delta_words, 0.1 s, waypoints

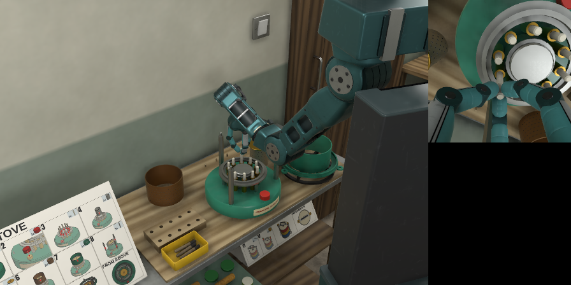R 69 836 1262, -2 100 1, -76 -1 -65, 5, tips 0 -10 152, 10 6 152, -9 5 152. Base. Camera 1008, -2 54 84, 100 3 0

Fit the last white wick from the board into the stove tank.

R down 31 cw 4 close 5t500508496i490495494m510494494 B500500499
